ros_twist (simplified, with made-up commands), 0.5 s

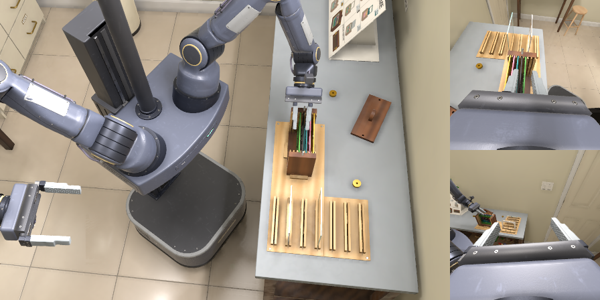R 230 -432 1313, 78 59 -21, 62 -77 16, 110. L 420 224 969, 41 -71 -57, -86 -51 0, 28. Base. Camera 731 -474 2169, -33 36 -87, 80 60 -6

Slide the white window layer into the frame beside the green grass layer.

right_twist: {linear: {x: -0.001, y: -0.001, z: 0.000}, angular: {x: 0.00, y: 0.00, z: 0.00}}
right_gripper: {position: 0.110}
left_twist: {linear: {x: 0.089, y: -0.186, z: 0.041}, angular: {x: 0.03, y: 0.02, z: 0.00}}
left_gripper: {position: 0.028}
cmd_vel: {linear: {x: 0.000, y: 0.000}, angular: {z: 0.000}}
